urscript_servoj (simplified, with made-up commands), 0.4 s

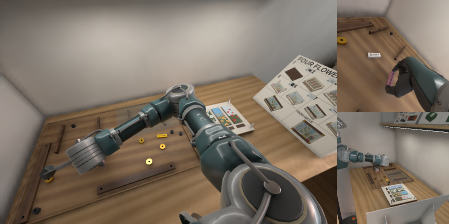R joints 75 27 -93 118 36 -94 99, 476 19 40, 0 0 -100, 99 -13 0, 27, tips 15 18 124, 15 76 126, 6 44 67, -10 40 59, -21 39 54. Torso joints 638. Base. Head -38 46. Camera 117 -52 560, 55 -43 -72, -61 -79 0
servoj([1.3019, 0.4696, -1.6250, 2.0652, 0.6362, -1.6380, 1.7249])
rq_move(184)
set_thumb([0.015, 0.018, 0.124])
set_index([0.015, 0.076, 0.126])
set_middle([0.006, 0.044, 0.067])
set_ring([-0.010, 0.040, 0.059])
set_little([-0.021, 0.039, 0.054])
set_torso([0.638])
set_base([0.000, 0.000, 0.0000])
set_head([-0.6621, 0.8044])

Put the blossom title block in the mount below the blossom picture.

servoj([1.3931, 0.7094, -1.5396, 2.2181, 0.7703, -1.5267, 1.4964])
rq_move(224)
set_thumb([0.016, 0.030, 0.122])
set_index([0.016, 0.064, 0.124])
set_middle([0.006, 0.044, 0.063])
set_ring([-0.010, 0.042, 0.057])
set_little([-0.021, 0.040, 0.052])
set_base([0.000, 0.000, 0.0001])
